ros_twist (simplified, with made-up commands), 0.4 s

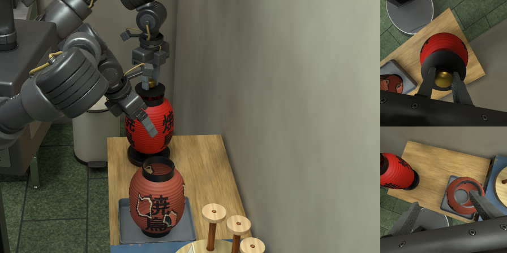R 408 -72 316, 36 33 -87, 68 -74 0, 97. L 391 211 269, 0 0 -100, 56 83 0, 31. Camera 605 -1321 1137, -5 84 -55, 99 10 6

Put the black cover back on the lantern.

right_twist: {linear: {x: 0.000, y: 0.000, z: 0.000}, angular: {x: 0.00, y: 0.00, z: 0.00}}
right_gripper: {position: 0.097}
left_twist: {linear: {x: 0.000, y: 0.002, z: -0.023}, angular: {x: 0.00, y: 0.00, z: 0.00}}
left_gripper: {position: 0.001}
